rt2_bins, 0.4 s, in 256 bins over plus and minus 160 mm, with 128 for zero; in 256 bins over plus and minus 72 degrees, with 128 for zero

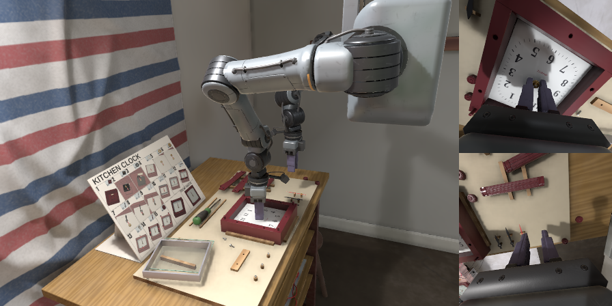R 326 -270 116, 0 0 -100, -3 -100 0, 26. L 367 2 50, 0 0 -100, -29 96 0, 14. Base. Camera -9 960 697, 41 -83 -37, -90 -42 -6

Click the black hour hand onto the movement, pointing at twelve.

0 128 128 128 128 128 128 184 128 128 127 128 128 127 189 128 128 128
